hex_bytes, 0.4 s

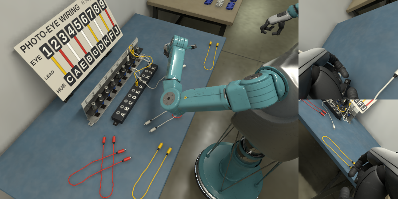R 657 716 980, 0 100 0, -97 0 25, 14, tips 17 26 106, 17 67 108, 6 44 74. L 113 798 870, 6 100 4, 41 1 -91, 14, tips 18 -26 107, 18 -67 108, 7 -43 74. Base. Camera 909, 0 80 60, 100 0 0

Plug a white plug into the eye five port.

800800800800800800DAA8008008008008008008008008009A779FA93812D50751DA3800800800800800800800800800800800800
